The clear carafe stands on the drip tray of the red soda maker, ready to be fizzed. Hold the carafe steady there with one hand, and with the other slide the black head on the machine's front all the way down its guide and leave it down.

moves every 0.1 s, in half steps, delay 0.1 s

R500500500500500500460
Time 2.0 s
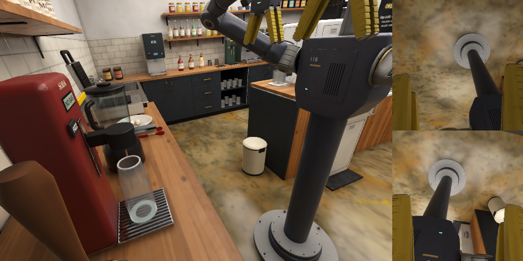C527 R559510436500600500456500590110e521478509 L575507366500600500456500590110e630472305

R494500497498500502460 L494504499500502502500
R485502489498498504460 L486512495499502506500
R470506479497496506500 L471528491497506514500
R451510464493496511460 L452546484498510520500
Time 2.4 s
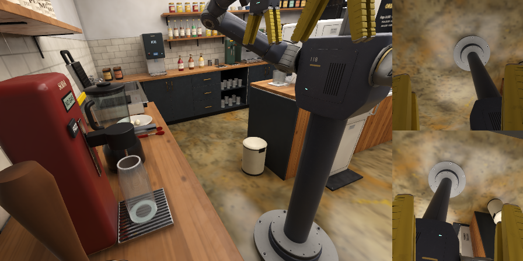C527 R557511434498600499455500589100e521478508 L573509366497600499457499590110e630473304

R433512452489496515460 L436562478496512524500
R423514445490494517460 L423570475497512528500
R416514439490494517460 L419574473497514528500
R414514438488494517460 L417576473497514528500
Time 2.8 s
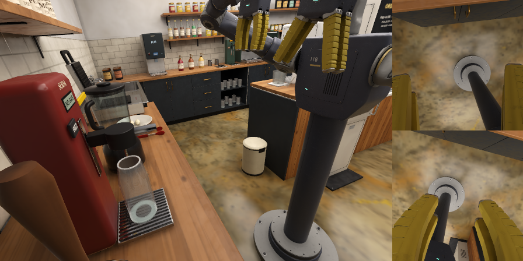C527 R542513424488599492452501588047e521478507 L558523361478598498466494594110e627482300

R414516440488494517460 L417576475497514528500
R416516439488494517500e486522477 L417574475497512528500
R418516437490494517500e485526473 L415574476495512531500
R416516437490494517500 L414574478495512531500
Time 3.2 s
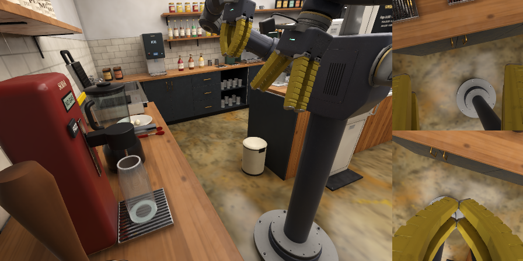C527 R524517411478596484448502585000e519481503 L540539355459591498477491597110e623496295

R416516439488494517500 L416574480497514528500
R416518439488494517500 L414572480497514528500
R416518437488494517500 L412572480497512528500
R418518437488494517500 L412572482497512530500
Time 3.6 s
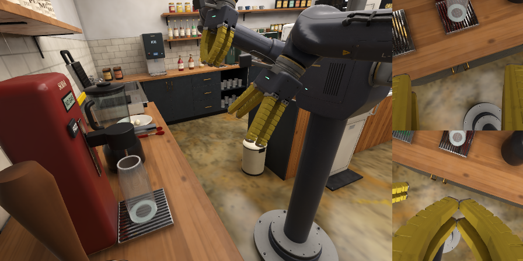C527 R508520399469592476444503583000e516486496 L524553352444583500487491599110e619511292

R418518437488494517500e485538465 L412570482497512530500
R418518435490494517500e487542463 L410568484495514529500
R418520435490494517500e489542463 L408568486495514529500
R420520437488494517500e489542463 L407566491497512530500
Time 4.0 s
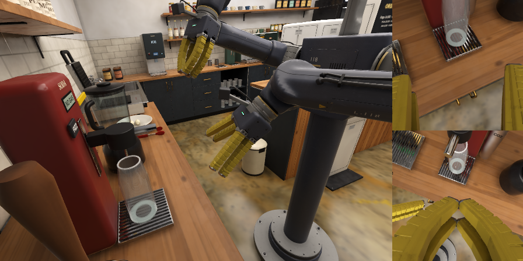C527 R488524384459585467440502580000e513494488 L502570348427568505500493600110e614528292

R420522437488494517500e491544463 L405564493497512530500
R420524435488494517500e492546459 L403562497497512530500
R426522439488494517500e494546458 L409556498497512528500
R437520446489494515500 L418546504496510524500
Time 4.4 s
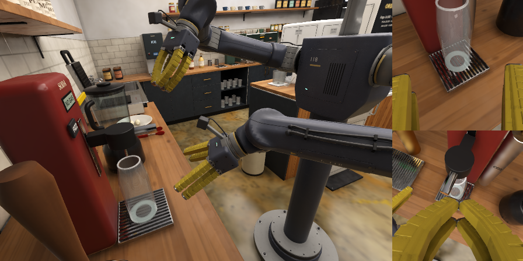C527 R471529370451577459436501577000e512502479 L482584347415552511511496599110e607545296

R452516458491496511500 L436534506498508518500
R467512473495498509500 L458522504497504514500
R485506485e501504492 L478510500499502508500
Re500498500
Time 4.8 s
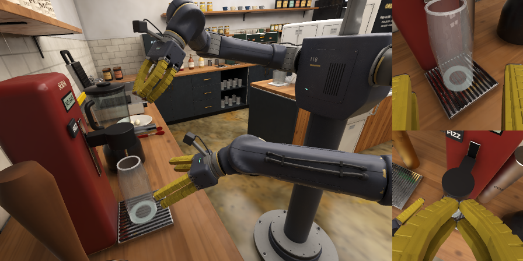C527 R461532363447572454434500575000e512509472 L470590348410541515517500599110e601556303

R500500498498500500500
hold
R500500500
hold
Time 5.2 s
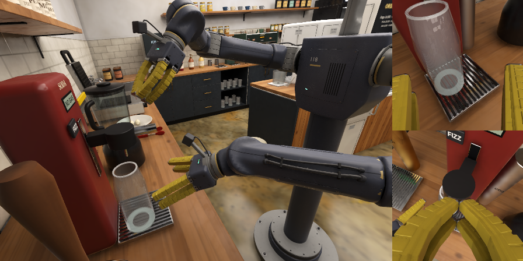C527 R461533362447571454434500575000e512509472 L469590347410541515517500599110e601557303

R498500500 L498500500
R493502493 L489502493
R485504485 L480506484
R474506476 L464514479
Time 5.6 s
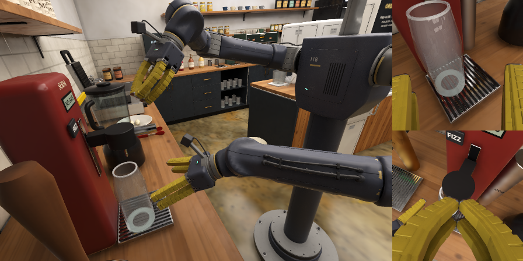C527 R460533361447571453434500575000e512509471 L468590346410541515517500599110e600557304

R465506471 L452522478
R461510467 L444524483
R465512469498500502500 L443524491
R469516473 L446524499
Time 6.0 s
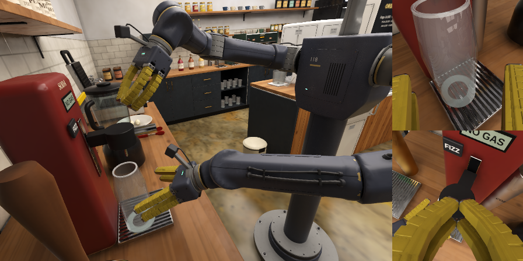C527 R453535355448571453434500575000e514511462 L457595343410541516517500599110e593555309

R472520476 L452522502
R480522482 L462516503
R489518489 L470514503500498500470
R492512497 L480510502
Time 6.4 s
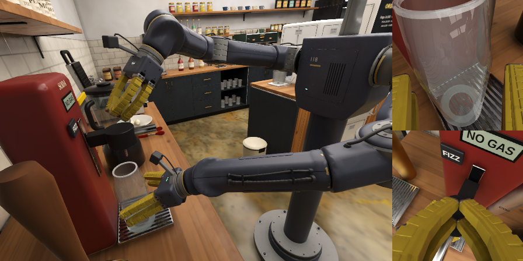C527 R448539350447571453434500575000e517514454 L448599343410541516517500599110e584553318

R498510498 L488504501
L494500501
L498500500
hold
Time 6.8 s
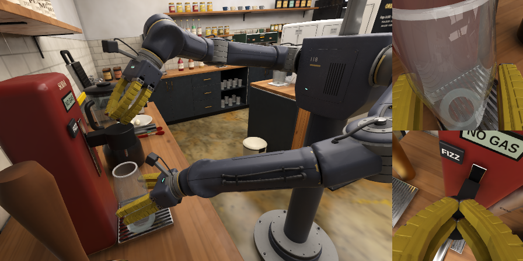C527 R447541350447571453434500575000e517515453 L445600343410541515517500599099e580553321

hold
L500500500
L500500500500500500493
L500500500500500500504
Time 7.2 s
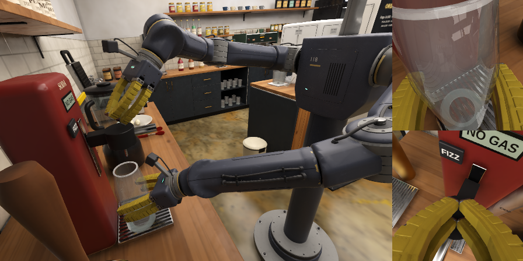C527 R447541350447570453434500575000e517515453 L445600343410541515516500599083e580553321

hold
hold
L500498502
L501494506
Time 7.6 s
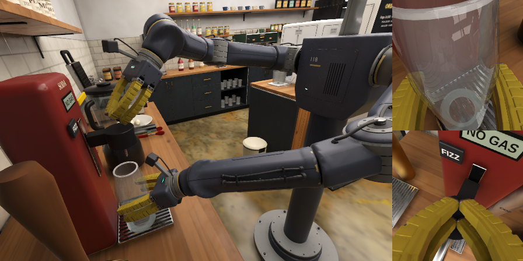C527 R447541350447570453434500575000e517515453 L445600343410541515516500599083e580553321

L499492512
L498492520
L498498526
L498500524
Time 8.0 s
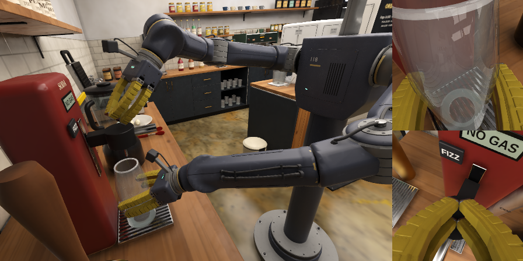C527 R447541350447570453434500575000e517515453 L445599346410541515516500599083e580554321

L500504520
L499504516
L499504510
L500504504
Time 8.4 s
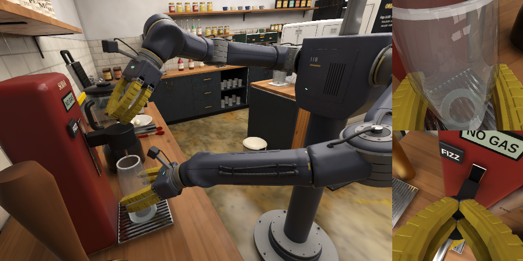C527 R447541350447570453434500575000e517515453 L445600351410541515516500599083e580557323

hold
hold
hold
R498506500
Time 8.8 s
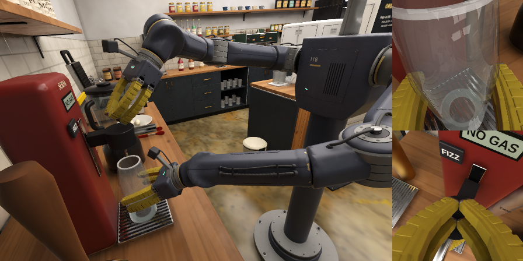C527 R447541350447570453434500575000e517515453 L445600351410541515516500599083e580557323

R500512500
R500524500
R500534500
R498550500
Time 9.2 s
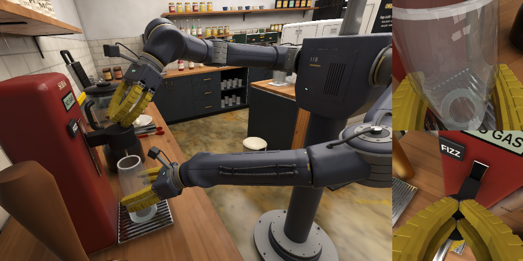C527 R447543350447570453434500575000e516516454 L445600351410541515516500599083e580557323

R498564500
R498564500
R498562500
R498554500
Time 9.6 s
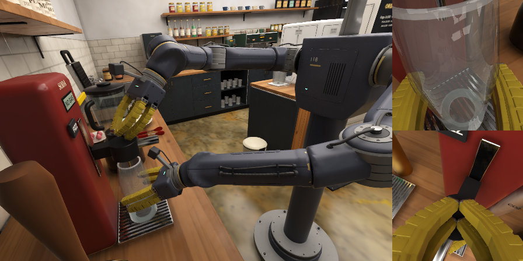C527 R447553350447570453434500575000e515522455 L445600351410541515516500599083e580557323

R498550500
R498540500
R498540500502500498500
R500542500 L498502500
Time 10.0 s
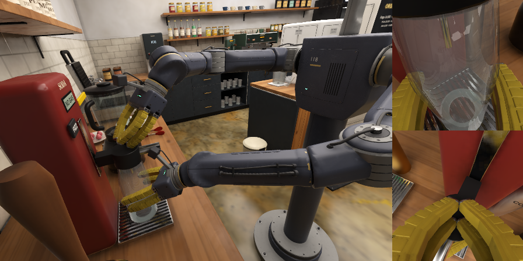C527 R447558350446570452434500575000e514525456 L445600351410541515516500599083e580557323

R500542500
hold
hold
R500532502 L498502498500500500524
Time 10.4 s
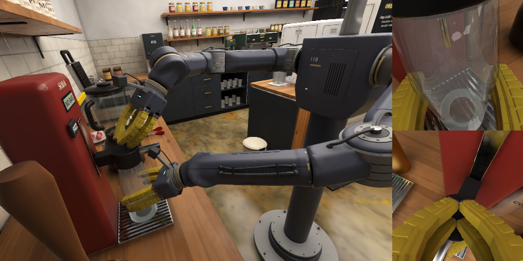C527 R447558350446570452434500575000e514526456 L445600351410541515516500599083e580557323

R500520502
R500496502
R502472502
R511448507
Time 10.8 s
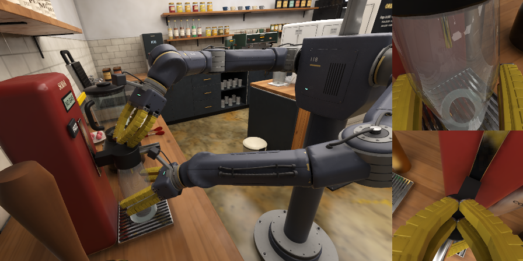C527 R447557350447571453434500575000e515524456 L445601351410541515516500599107e580557323

R521438512500500500540 L502500500
R532450519500500500540 L510496499
R538460525500500500540 L518492496
R547468530500500500540 L535484493
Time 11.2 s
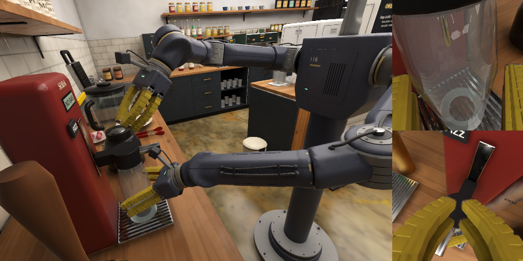C527 R451547353447571453434500575006e514517460 L446600351410541515517500599110e581558322

R551476531502500500540 L551476491
R553482531502500500540 L567470488500502496500
R553486531500500498540e492486543 L575468487499506492500
R553488533500500498540e492490543 L577466487497506490500
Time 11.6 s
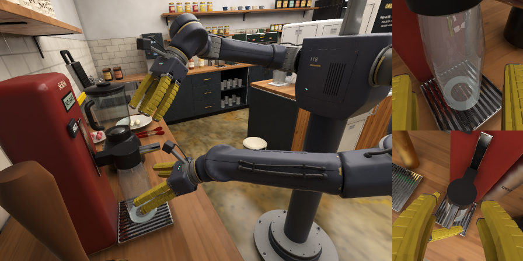C527 R462541359446570453434499575059e512511470 L456596349410542515517500599110e590557312

R553490531500500498537 L575468489497506488500
R547492528 L571470489499506490500
R536496521 L561474490499506490500
R523498514 L541484492499504492500
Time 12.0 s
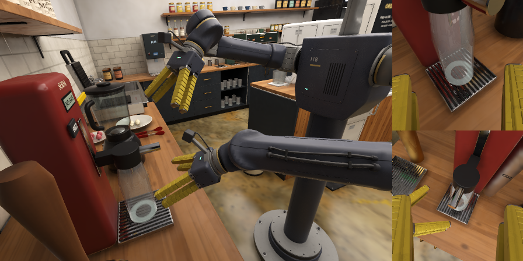C527 R474538367446570453434500575110e510508479 L474588346414549518520500598110e601548301

R515498509 L524488496
L512496499500502498500
hold
hold
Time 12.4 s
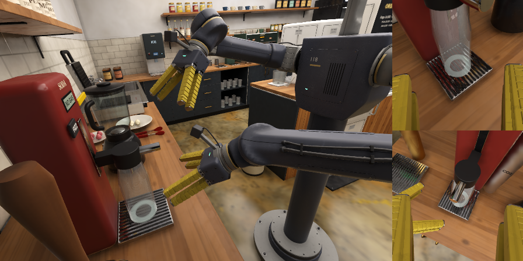C527 R477538368447571453434500575110e510507482 L479586345416551519522500598110e605543297

hold
hold
L500500500
hold
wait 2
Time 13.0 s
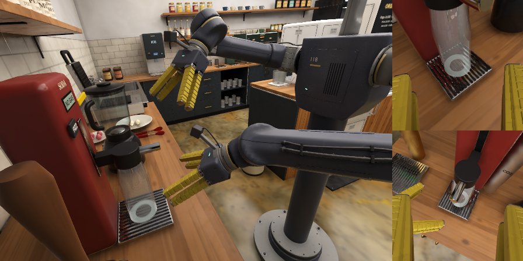C527 R477538368447571453434500575110e510507481 L479586345416551519522500598110e605543297

hold
hold
hold
hold
hold
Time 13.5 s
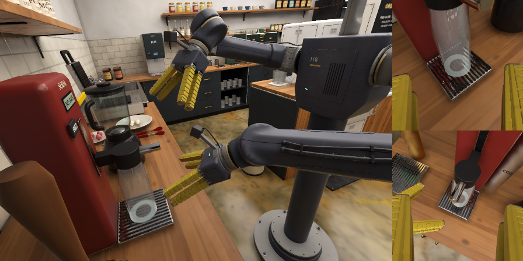C527 R477538368447571453434500575110e510507481 L479586345416551519522500597110e605543297

hold
hold
hold
hold
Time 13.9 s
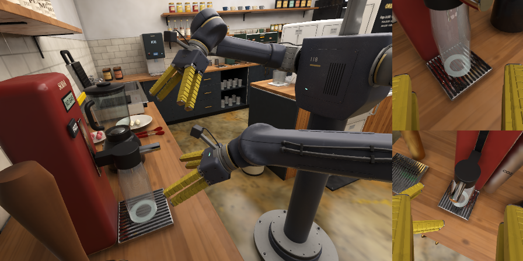C527 R477538368447571453434500575110e510507481 L479586345416551519522500597110e605543297

done
